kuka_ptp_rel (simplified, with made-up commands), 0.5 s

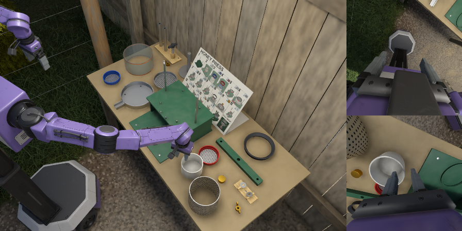R joints 90 74 58 50 -46 -78 -18, 428 -695 110, 1 0 -100, -17 99 0, 36. L joints 138 23 86 112 102 107 -127, 299 0 467, 0 0 -100, 0 -100 0, 94. Torso joints 725. Base. Camera -167 -1070 1394, 48 34 -80, 56 -83 -1

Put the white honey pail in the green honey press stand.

R: PTP_REL {A1 -8.34, A2 -3.42, A3 4.32, A4 -5.25, A5 1.82, A6 2.62, A7 -3.06}
L: PTP_REL {A1 0.08, A2 0.14, A3 0.09, A4 0.17, A5 0.05, A6 0.02, A7 0.07}
